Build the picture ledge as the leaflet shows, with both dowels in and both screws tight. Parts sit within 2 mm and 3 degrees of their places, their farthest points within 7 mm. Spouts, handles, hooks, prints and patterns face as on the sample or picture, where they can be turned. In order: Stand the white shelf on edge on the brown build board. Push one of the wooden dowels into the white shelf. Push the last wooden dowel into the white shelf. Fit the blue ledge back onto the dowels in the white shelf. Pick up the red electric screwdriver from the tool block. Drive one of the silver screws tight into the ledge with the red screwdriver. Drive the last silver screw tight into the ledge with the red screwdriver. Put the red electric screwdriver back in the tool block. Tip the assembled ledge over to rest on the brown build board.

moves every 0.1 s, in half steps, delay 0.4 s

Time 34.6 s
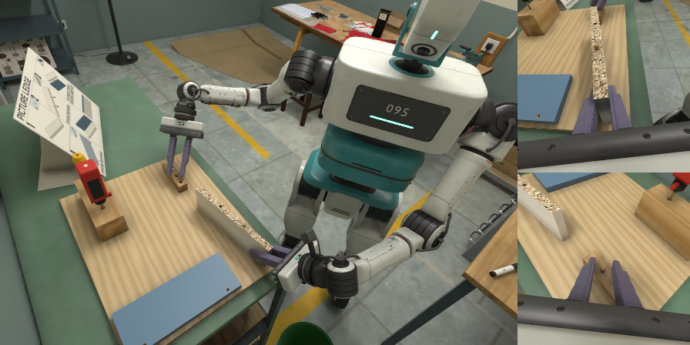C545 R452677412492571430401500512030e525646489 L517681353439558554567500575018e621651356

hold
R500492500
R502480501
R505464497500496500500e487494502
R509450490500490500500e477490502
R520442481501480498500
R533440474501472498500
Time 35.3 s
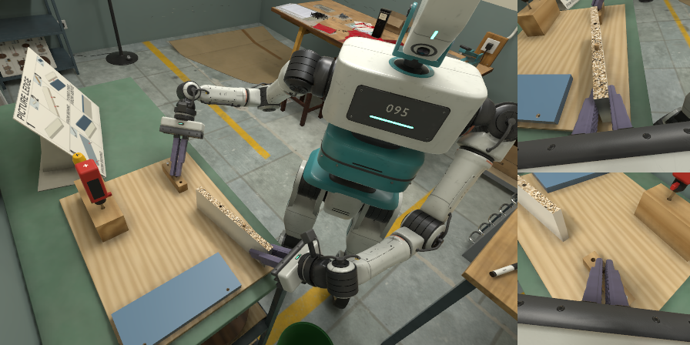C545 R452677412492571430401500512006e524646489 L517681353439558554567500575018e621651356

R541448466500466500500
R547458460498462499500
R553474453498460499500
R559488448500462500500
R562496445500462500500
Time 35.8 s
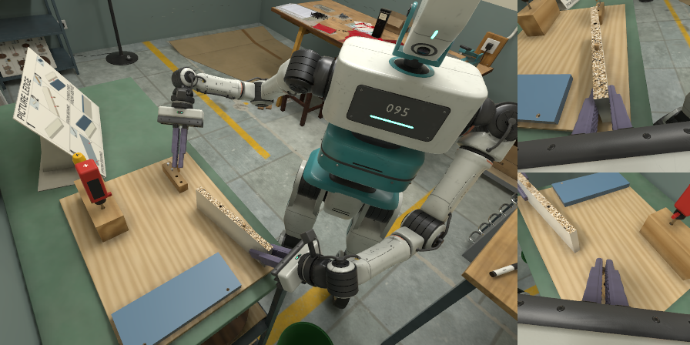C545 R457663408501571430400500498006e517642490 L517681353439558554567500575018e621651356

R563500448498462499500
R561502449498462499500
R556502452500466500500
R542500462500474500500
R528500477498484499500
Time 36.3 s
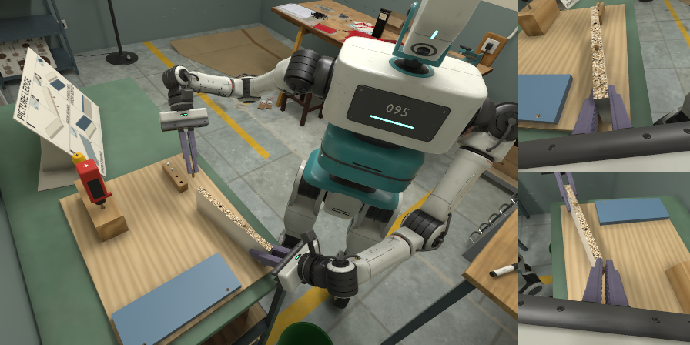C545 R472657395526571435407500463006e504638486 L517681353439558554567500575018e621651356

R514500489498492499500
hold
hold
hold
R504500493
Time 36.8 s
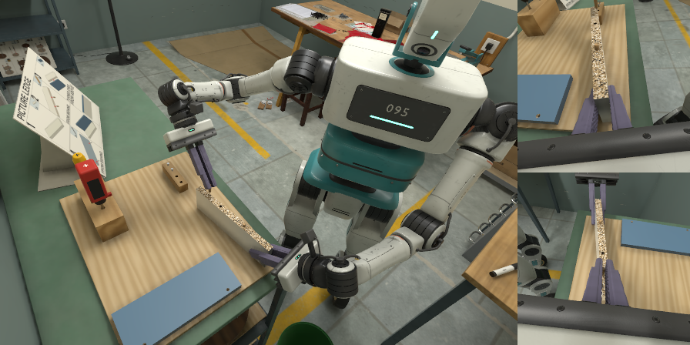C545 R485657384543571444421500439006e495636480 L517681353439558554567500575018e621651356

R511502484
R520502473
R527500464
R527502466
R522504473
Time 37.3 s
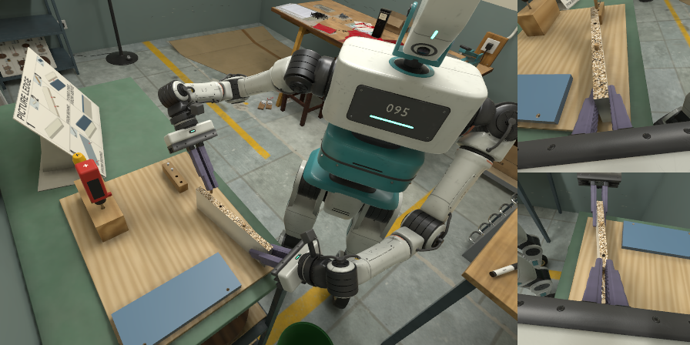C545 R486657383544570444422500438006e494636480 L517681353439558554566500575018e621651356

R513506483
R507508492
R503512497
R501514498
R500514500
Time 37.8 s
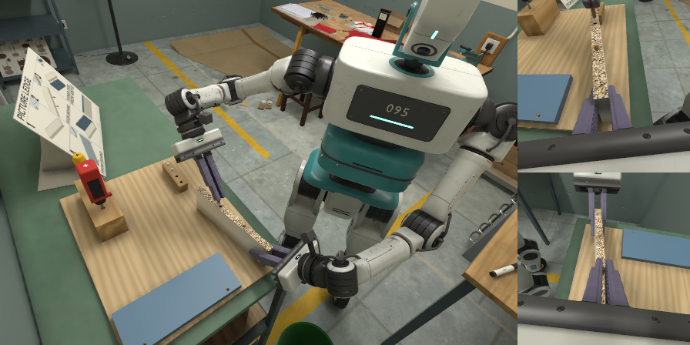C545 R492658375544571444422500438006e491636477 L517681353439558554567500575018e621651356

R500512500502500501500
hold
hold
hold
R500500500500500500500
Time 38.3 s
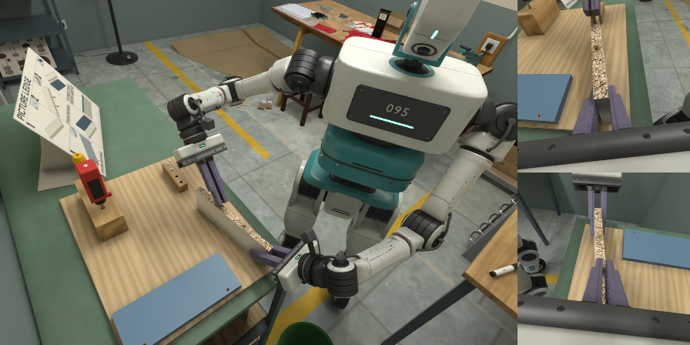C545 R493661374544570444422499438006e492637477 L517681353439558554566500575018e621651356

hold
hold
hold
R500500500500500500510
R500500500500500500509
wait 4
R498496499
R498484499
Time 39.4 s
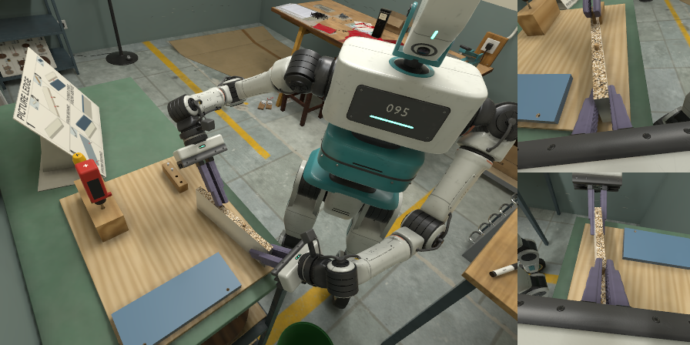C545 R493661374544570444422500438015e492637477 L517681353439558554566500575018e621651356

R494478498
R490486493
R486500490
R492514493
R497524497
R498532499
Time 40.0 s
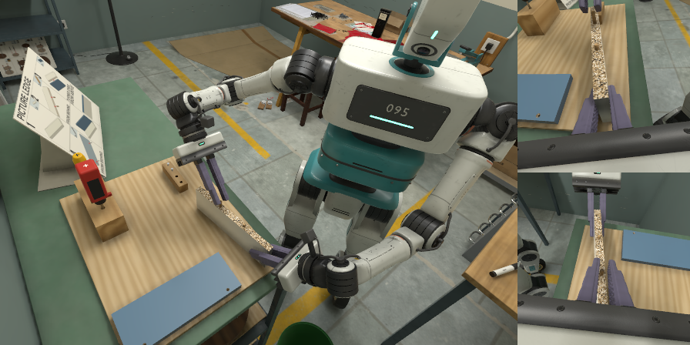C545 R492659374544570444422499438015e491636476 L517681353439558554567500575018e621651356

R498534499
R498534499
R496532499
hold
hold
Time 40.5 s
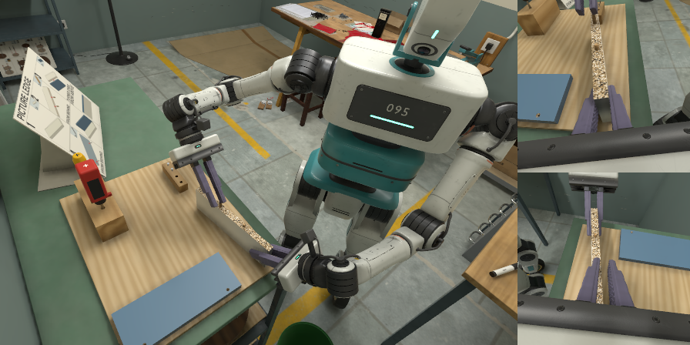C545 R491661372544570444422500438016e490636475 L517681353439558554566500575018e621651356

R499514498
R497502497505502504540
R495488488503508503540
R492476477501516502540
R492480464499524502540
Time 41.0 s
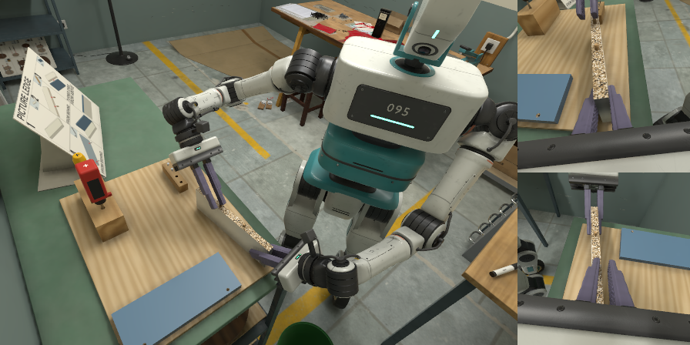C545 R491662372545569443422500438016e491637476 L517681353439558554566500575018e621651356

R488494455499530502540
R485502450500534500540
R486504448500536500540
R485504450500536500540
R485504450499536502540
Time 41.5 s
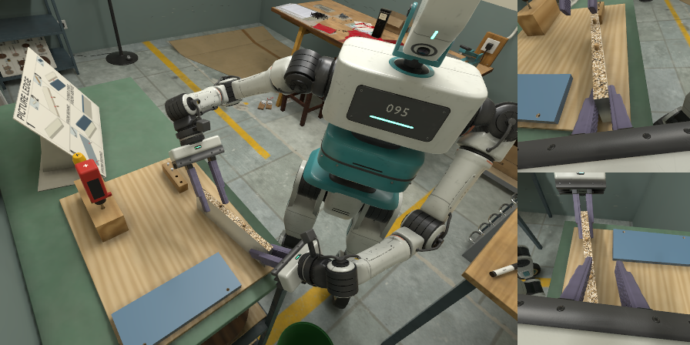C545 R489659368538571440415500447054e489635474 L517681353439558554566500575018e621651356

R485504450499536502531
R485504450498536499500
R485504452498536499500
R484504454500536500500
R484504454500536500500
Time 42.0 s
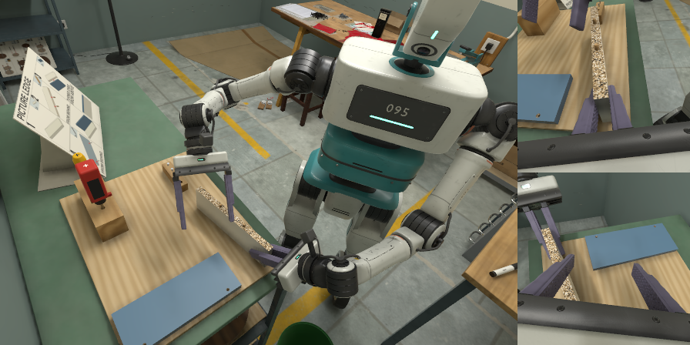C545 R485660354516571432403500477118e486635470 L517681353439558554567500575018e621651356

R484504454500538500500
R484504454500538500500
R484506454500536500500
R486510456498534499500
R486516461498536499500
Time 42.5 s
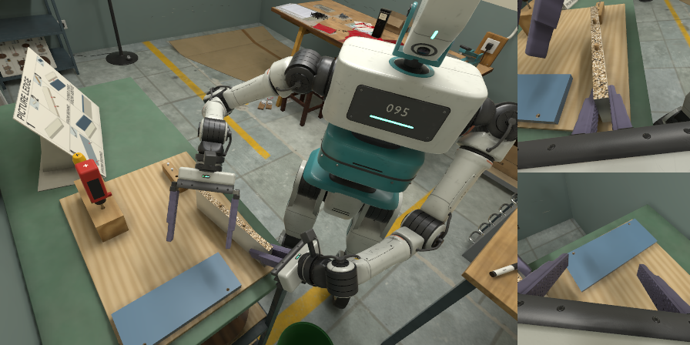C545 R482661340493571430401500510128e482638458 L517681353439558554567500575018e621651356

R489524468500536500500e525528436
R492530469499534502500e484484447
R493534473499532502500e441432454
R487536480500534500500e432410449
R486540483501534498500e453420440
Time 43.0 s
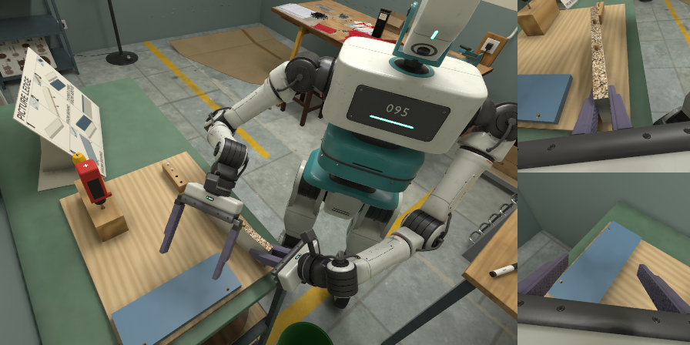C545 R478663328470571436410501544128e486648438 L517681353439558554567500575018e621651356

R487540486501532498500e477442437
R491532487500526500500e494468448
R496522491500518500500e502488463
Re503496482
R500504500501502498500
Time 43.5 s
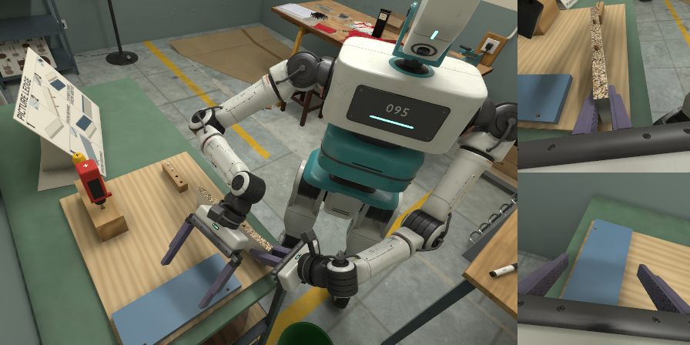C545 R475672321450571449429500570128e476634422 L517681353439558554567500575018e621651356

hold
hold
R499508498
R497516495
R494526492e499496496
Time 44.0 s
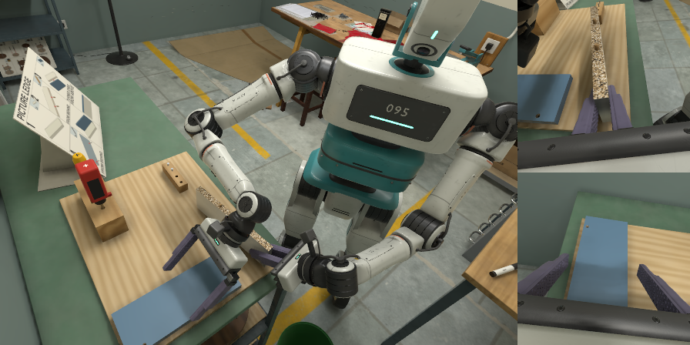C545 R474677319444571457440500580128e476629414 L517681353439558554567500575018e621651356

R492532491500498500460e496488493
R492528491500498500460e497492495
R495520494500500500460e499496496
R499510498
R500502500500500500460
